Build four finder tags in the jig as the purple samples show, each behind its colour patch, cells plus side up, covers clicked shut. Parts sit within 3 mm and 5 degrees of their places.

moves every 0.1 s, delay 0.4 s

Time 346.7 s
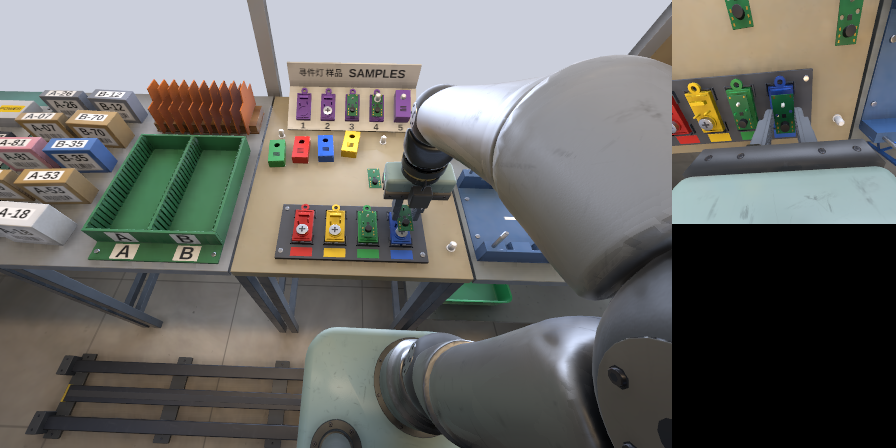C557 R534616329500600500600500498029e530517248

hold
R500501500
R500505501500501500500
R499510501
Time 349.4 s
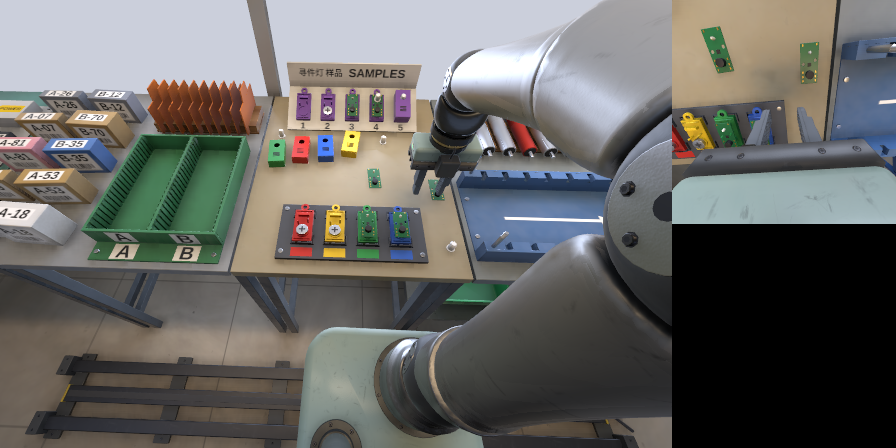C557 R551613347500600500600500497037e540516268

R504504504
hold
hold
hold
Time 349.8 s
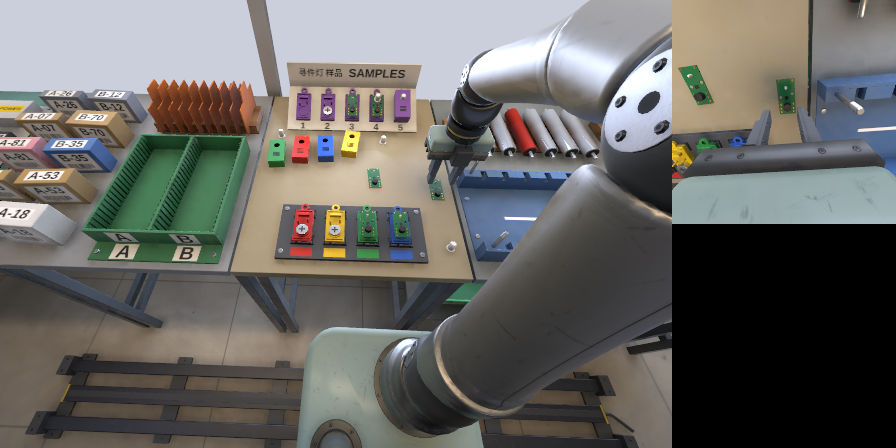C557 R559618356500600500600500497037e546518277

hold
R500512500
R500523500
R500523500
R500515499
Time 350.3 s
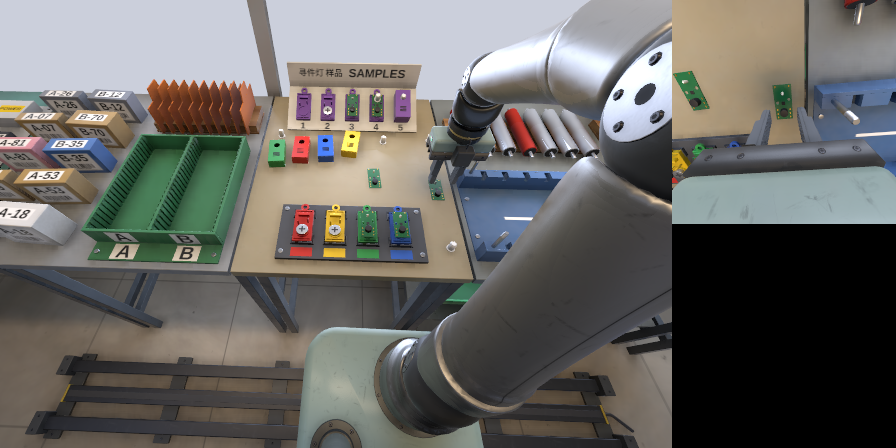C557 R560619356500600500600500497037e546518277

R500508499
R500503500500501500500
hold
hold
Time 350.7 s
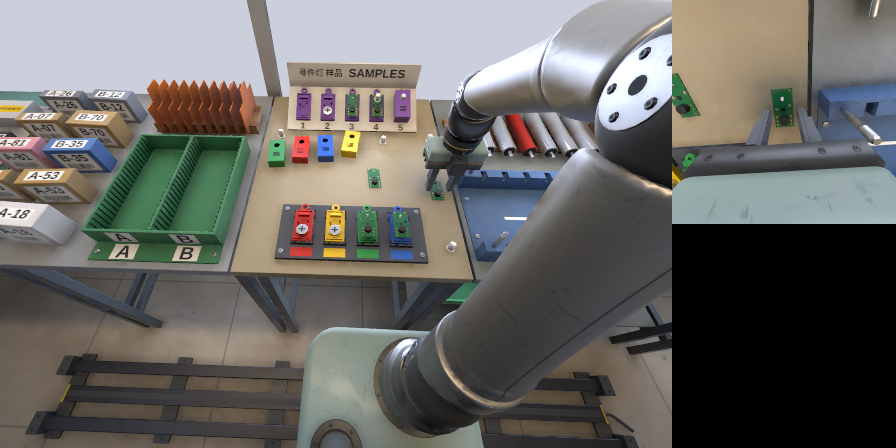C557 R560627357500600500600500497037e548519281

R500502501500500500489
hold
hold
hold
R500502500500500500496
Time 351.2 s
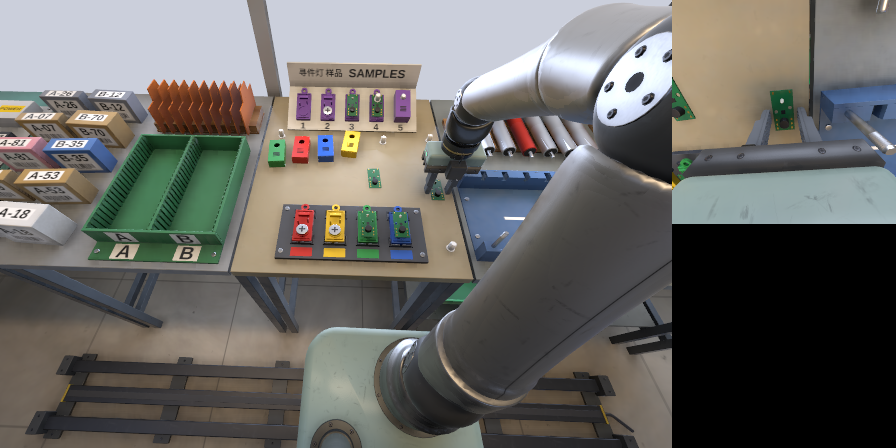C557 R560628356500600500600500496037e549519282

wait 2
R498491499
R494479497
R481471491
R468471486
R459477481
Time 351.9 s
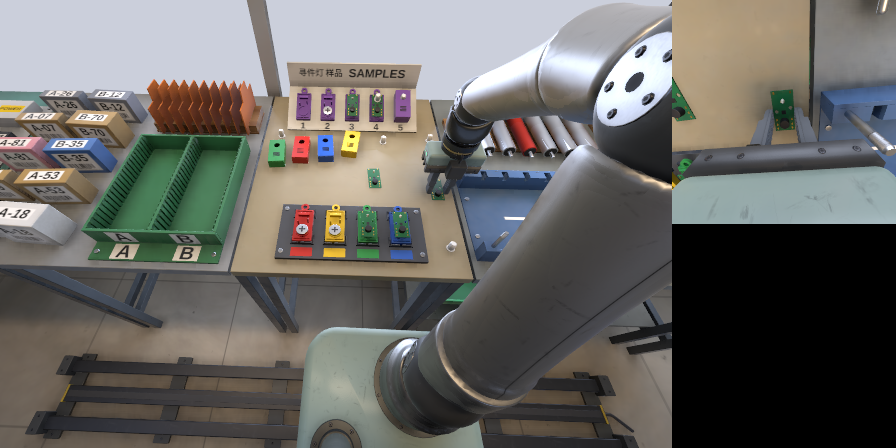C557 R560626356500600500600500496029e548519281

R456485479
R453490479
R452493478
R453497478
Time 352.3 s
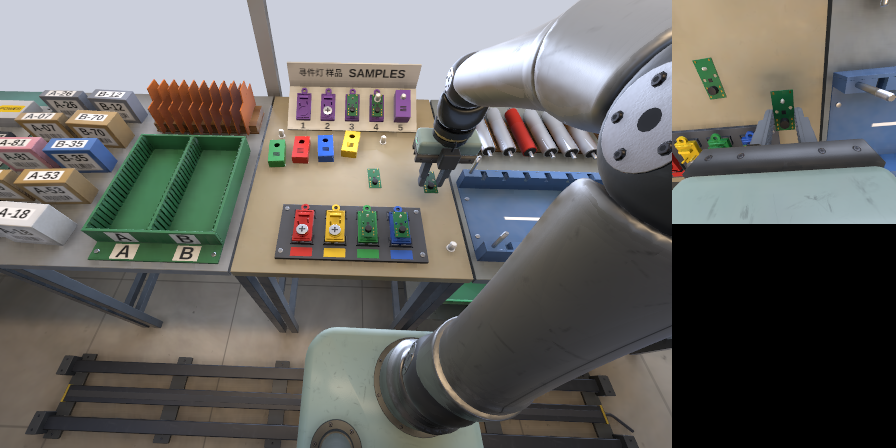C557 R547615350500600500600500496029e541517269

R452499478
R452502478
R454505479
R460507482
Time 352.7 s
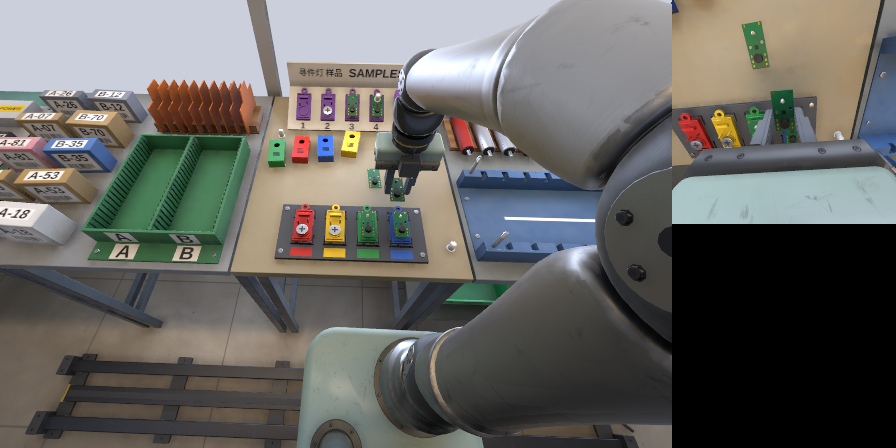C557 R526611341501600500600499496029e535516258

R467508485e495501498
R477509489
R487508494
R494505498
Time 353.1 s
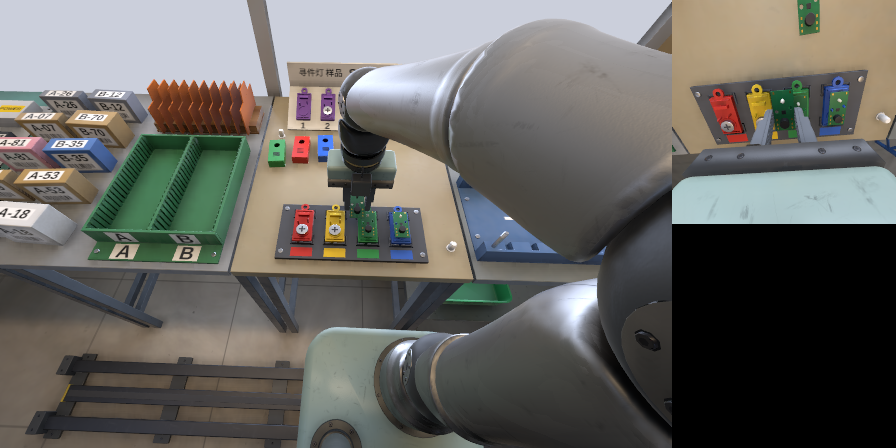C557 R507613332501600500600499496029e532516254

R498503500
hold
hold
R501500500
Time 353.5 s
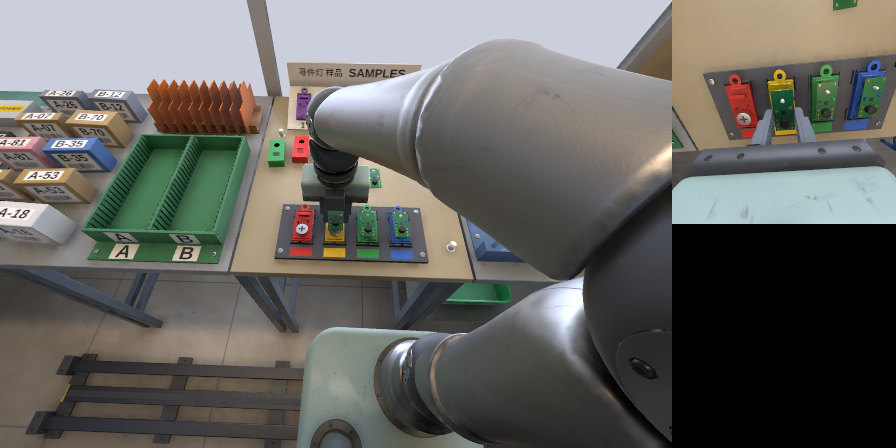C557 R500616328500600500600500496029e532516255

hold
R500501500
R500505500
R500509500
R500510500
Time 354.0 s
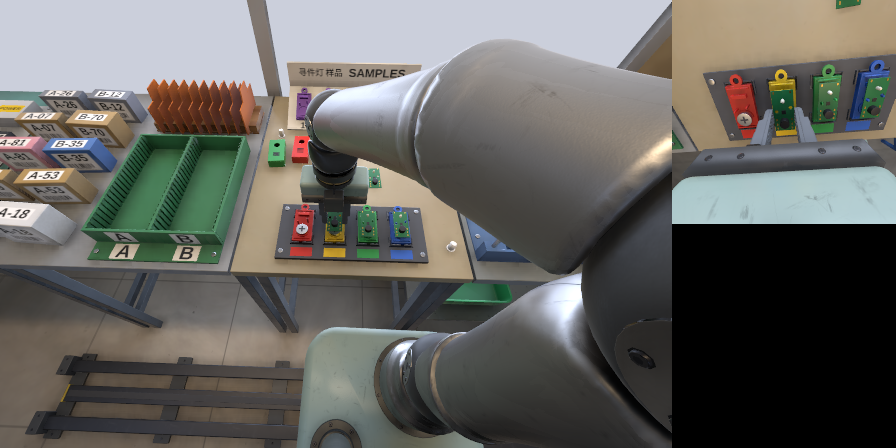C557 R500617328500600500600500496029e532516255

R500508500
R500506500
R500504500
hold
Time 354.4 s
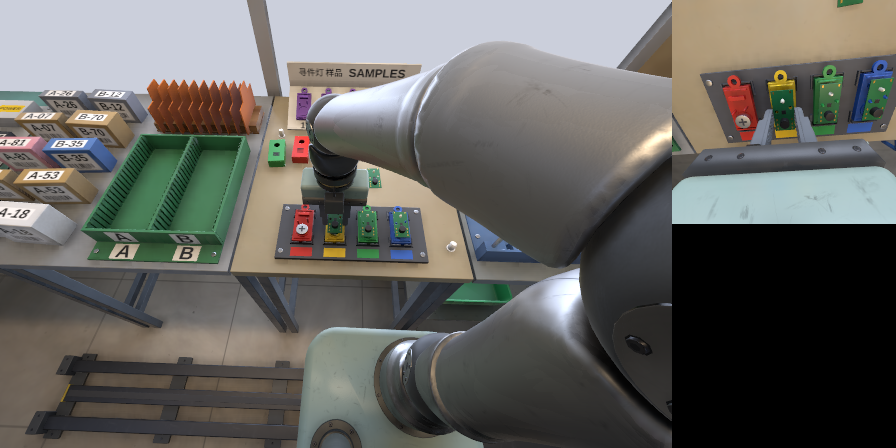C557 R500619328500600500600500496029e532516257

R500502500
hold
hold
R500502500500499500510
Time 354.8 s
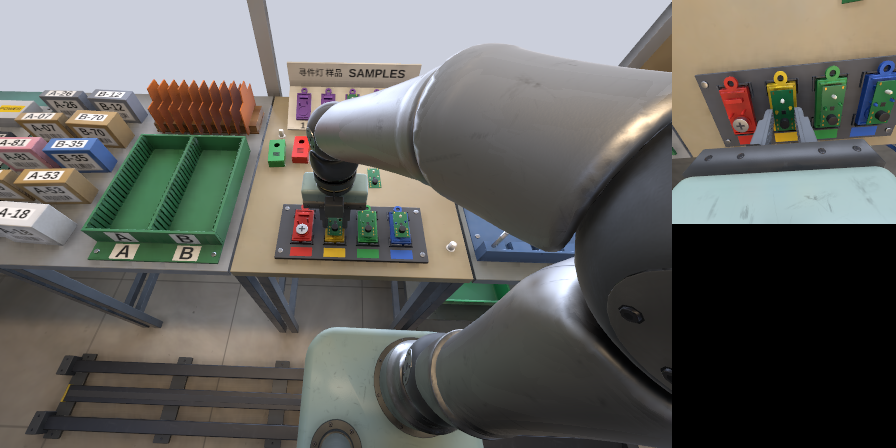C557 R500621329500600500600500496029e532516258

R500501500500499500508
R500499500500500500500
R500496500
R501489502
R504481507
R513480520
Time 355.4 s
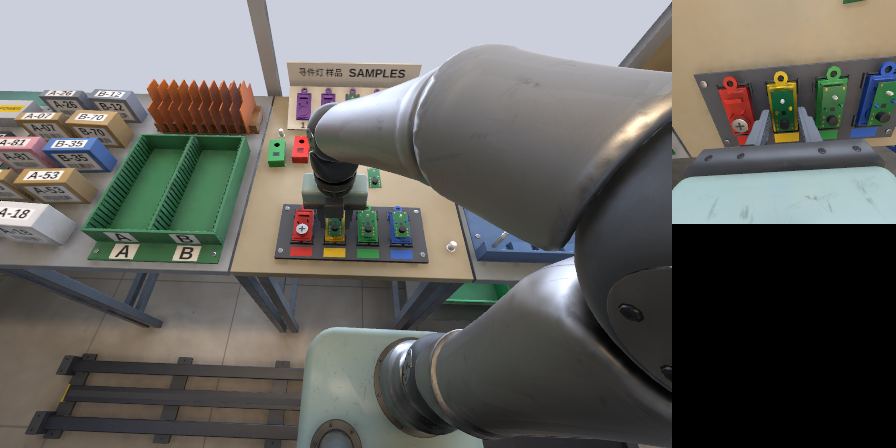C557 R500621328500600500600500497037e532516258

R521484533500499500500
R525491540
R526497542500499500500
R527504542500498500500
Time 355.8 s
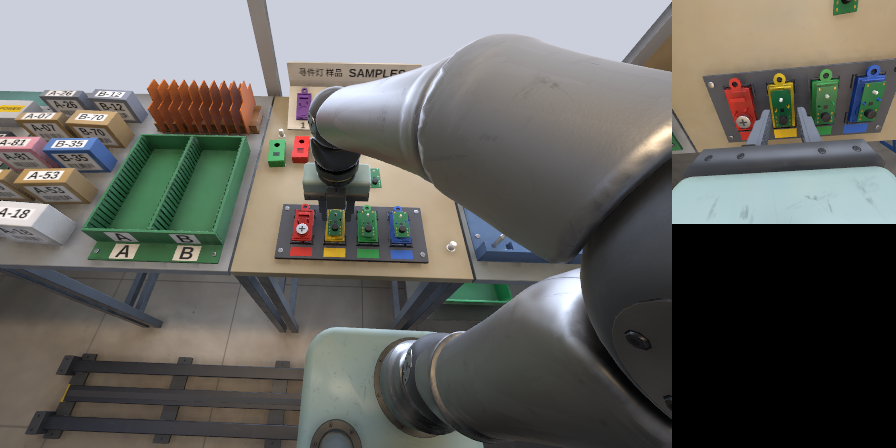C557 R502614333500600500600500497037e532516257

R526508541
R524511539
R521512533501499500500
R515511523501498500500
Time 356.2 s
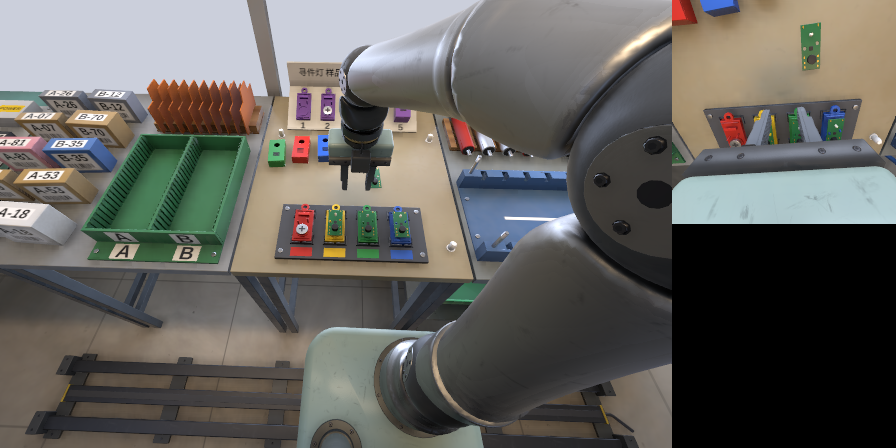C557 R514613351500600500600500499037e538517272

R509508514
R504504507
hold
hold
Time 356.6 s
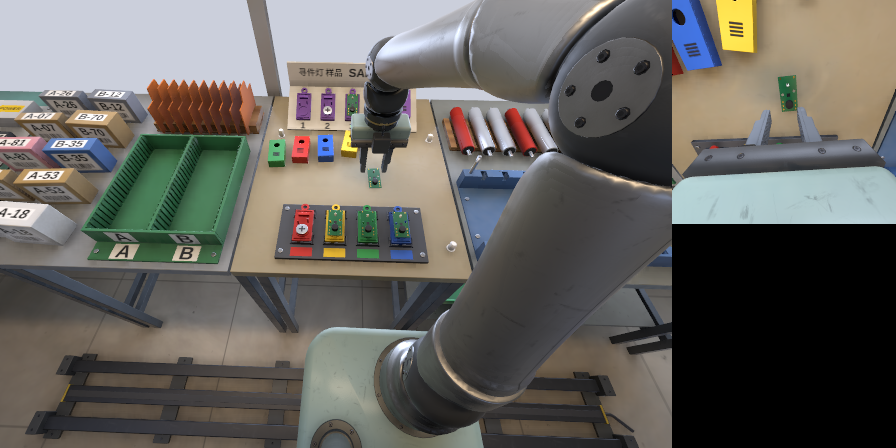C557 R523618365500600500600500501037e544520286

R500512500
R500523501
R500523501
R499516500
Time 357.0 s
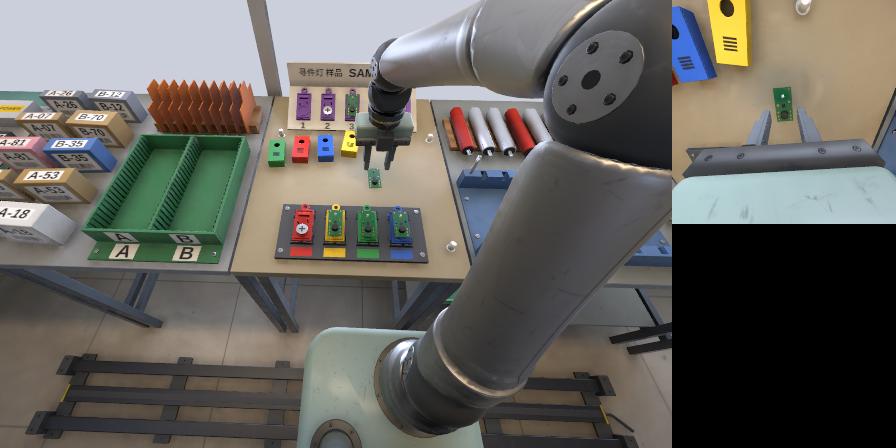C557 R524619367500600500600500501037e544521288

R500508500
R500502500
R500502500500499500489
hold
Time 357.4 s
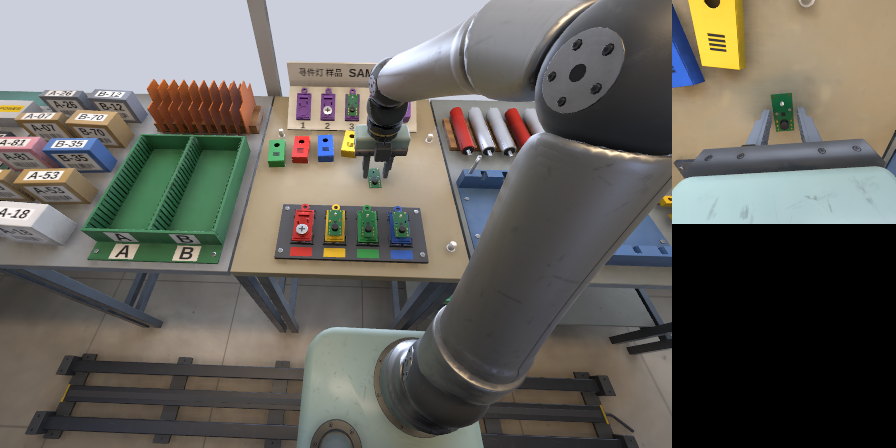C557 R524627367500600500600500501037e545523292

R501502500500500500500
hold
R501502500500500500496
hold
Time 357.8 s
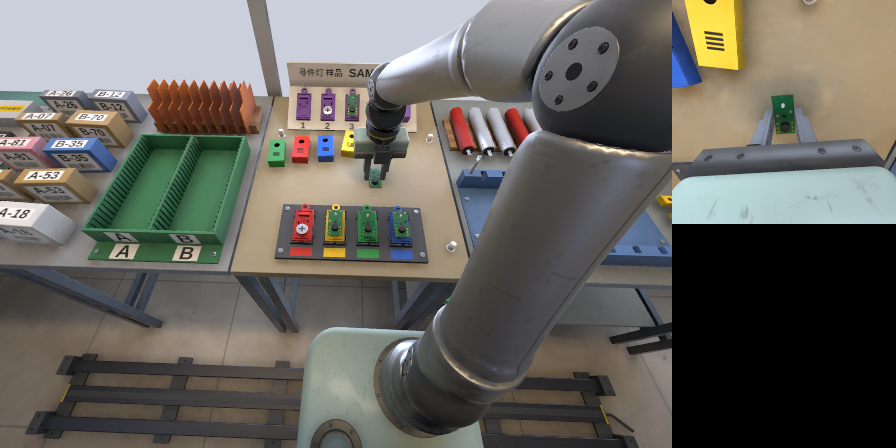C557 R524628367500600500600500502029e545523292

hold
R499491498
R495479495
R484471486500501500500
R474471477
R467477470
R463485467500501500500
R461492465
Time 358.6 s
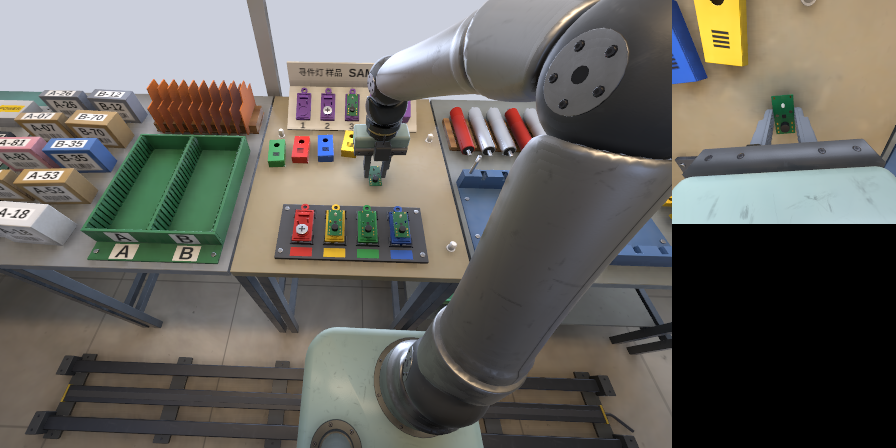C557 R522622365500600500600500502029e543520286

R461496465499501500500
R461500465
R462502466500501500500
R466505470500502501500
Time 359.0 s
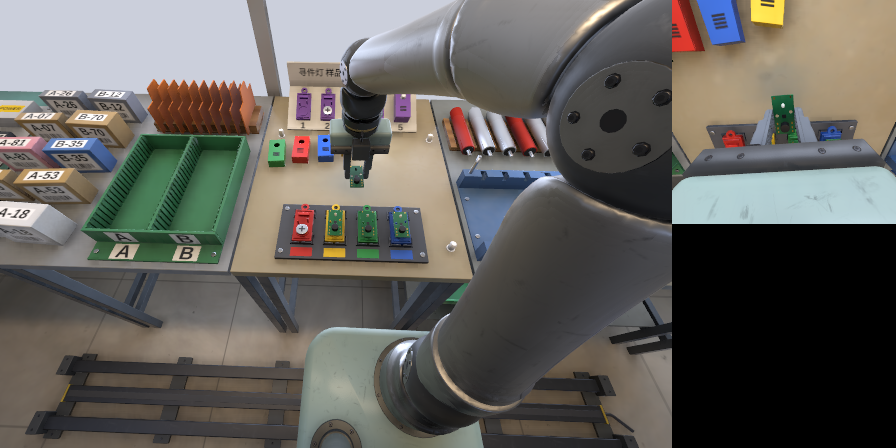C557 R507613352500600501600500500029e537517273

R473508476
R482508483
R489507490500501500500
R495505496
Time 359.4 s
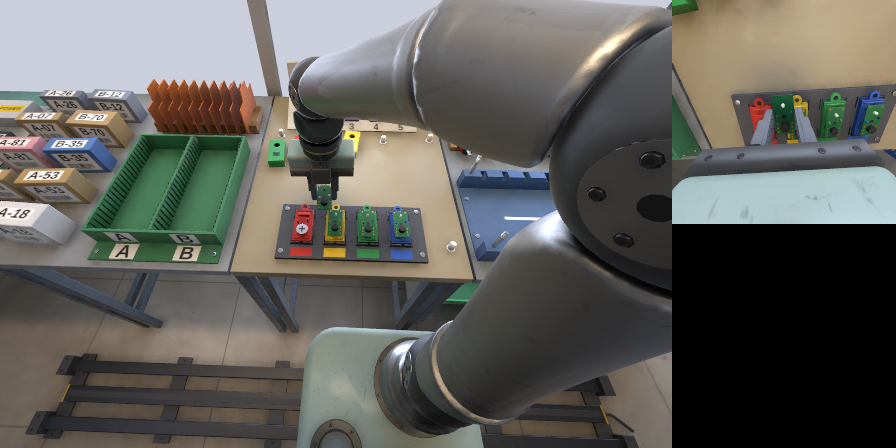C557 R490613337501600501600499499029e534516267

R498503499
hold
hold
hold
